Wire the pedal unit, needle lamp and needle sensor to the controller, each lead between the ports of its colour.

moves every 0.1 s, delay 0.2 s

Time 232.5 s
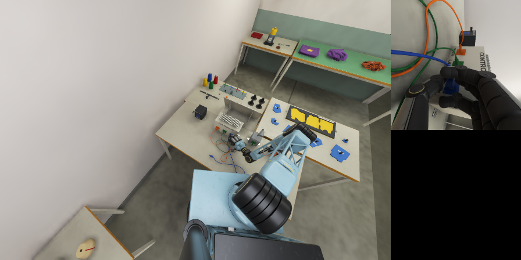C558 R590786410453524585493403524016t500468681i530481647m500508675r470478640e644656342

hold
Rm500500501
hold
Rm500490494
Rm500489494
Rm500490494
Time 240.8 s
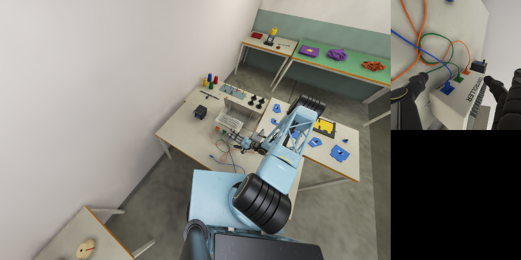C558 R592774393436557552453418533125t500425677i530625657m500573679r470621660e632617358

R494496510496500484500t500502499m500492499
R495500509497499484500m500490500
R495501508497499484500t500503500m500489500
R496502508497500484500t500507500m500488500
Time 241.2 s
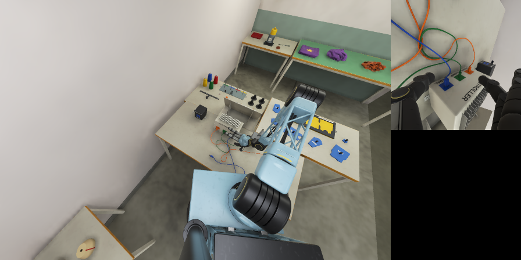C558 R591771397451572548436432536100t500438676i530625657m500561678r470621661e621605365

R496503508497500484500t500509500m500488497
R496504507497500484500t500509500m500488492
R496505508497500483500t500508500m500489488
R496505508498500483500t500507498m500490485
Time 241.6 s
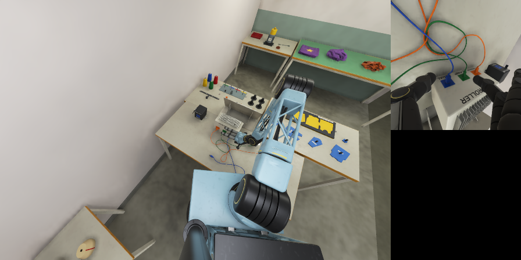C558 R590772399465582545424447538083t500443676i530625657m500549677r470621661e609600370

R496506508498500483500t500509493m500490489
R497507508498500483500t500510488m500490494e436504516
R497509510499500484500t500511484m500490498e443508512
R498512511500500488500t500511488m500495500e456513509
